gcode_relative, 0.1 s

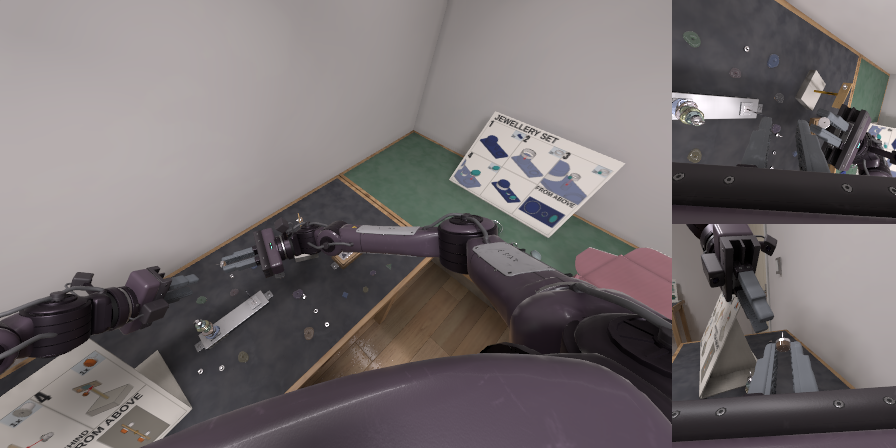R 473 156 1073, -12 99 2, 99 12 7, 13. L 430 237 1089, 50 -46 -73, 40 -63 67, 25. Base. Head -15 52. Camera 128 -18 1603, 59 -16 -79, -26 -97 0

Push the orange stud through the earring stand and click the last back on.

T1 G91 G1 X1.5 Y-2.0 Z0.9 A-0.3 B-0.4 C-0.5 S0.1
T2 G91 G1 X-1.9 Y-0.1 Z-1.0 A0.4 B0.0 C0.5 S21.5
